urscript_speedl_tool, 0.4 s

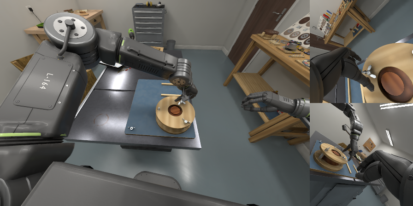R 366 334 250, -47 82 33, -66 -58 48, 5, tips 13 31 104, 17 48 105, 3 49 105, -11 49 103, -23 51 92. L 149 390 343, -18 97 16, -95 -12 -29, 51, tips 13 6 104, 12 -79 106, 5 -36 63, -8 -34 55, -18 -32 50. Base. Camera 515, 0 78 63, 100 0 0

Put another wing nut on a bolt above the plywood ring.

speedl(in_tool([0.000, 0.000, 0.000, 0.00, 0.00, 0.00]), a=5) # right
rq_move(238) # right
set_thumb([0.000, 0.000, 0.000]) # right
set_index([0.000, 0.000, 0.000]) # right
set_middle([0.000, 0.000, 0.000]) # right
set_ring([0.000, 0.000, 0.000]) # right
set_little([0.000, 0.000, 0.000]) # right
speedl(in_tool([-0.003, 0.006, 0.001, -0.02, 0.16, -0.85]), a=5) # left
rq_move(163) # left
set_thumb([0.000, -0.019, 0.002]) # left
set_index([0.000, 0.032, 0.000]) # left
set_middle([0.000, 0.000, 0.000]) # left
set_ring([0.000, 0.000, 0.000]) # left
set_little([0.000, 0.000, 0.000]) # left
set_base([0.000, 0.000, 0.000])
